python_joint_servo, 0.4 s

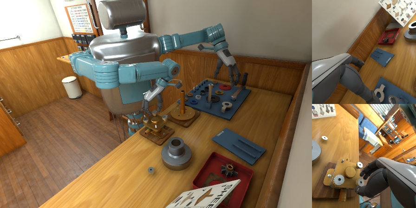R joints 102 -9 -99 90 -76 115 17, 355 7 946, 0 1 -100, -13 -99 -1, 31, tips 15 24 124, 24 69 125, 7 70 126. L joints 121 86 -98 128 75 -73 45, 444 357 1052, 0 0 -100, -100 0 0, 96, tips 15 12 123, 24 -106 124, 6 -106 125. Torso joints 278. Base. Camera 959 -231 1397, -78 33 -54, 44 89 -9
right.servo_j([1.775, -0.157, -1.731, 1.572, -1.332, 2.012, 0.305])
right.gripper.move(0.031)
right.move_thumb(0.015, 0.024, 0.124)
right.move_index(0.024, 0.069, 0.125)
right.move_middle(0.007, 0.070, 0.126)
left.servo_j([2.116, 1.497, -1.711, 2.237, 1.312, -1.277, 0.777])
left.gripper.move(0.096)
left.move_thumb(0.015, 0.012, 0.123)
left.move_index(0.024, -0.106, 0.124)
left.move_middle(0.006, -0.106, 0.125)
torso.move(0.278)
base.move(0.000, 0.000, 0.000)

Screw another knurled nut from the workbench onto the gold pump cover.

right.servo_j([1.841, -0.099, -1.767, 1.955, -1.725, 1.953, -0.316])
left.servo_j([2.118, 1.496, -1.710, 2.237, 1.313, -1.278, 0.777])
left.move_index(0.024, -0.105, 0.124)
